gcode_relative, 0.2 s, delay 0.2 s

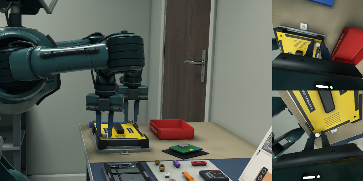R 301 -95 59, 0 -1 -100, 97 -23 0, 23. L 420 107 60, 0 0 -100, 100 -2 0, 23. Base. Camera 160 -1318 371, 19 97 -14, 98 -19 3

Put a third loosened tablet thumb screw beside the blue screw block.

T1 G91 G1 X0.0 Y0.0 Z0.0 A0.0 B0.0 C-17.2 S22.5
T2 G91 G1 X0.0 Y0.0 Z0.0 A0.0 B0.0 C-17.2 S23.7
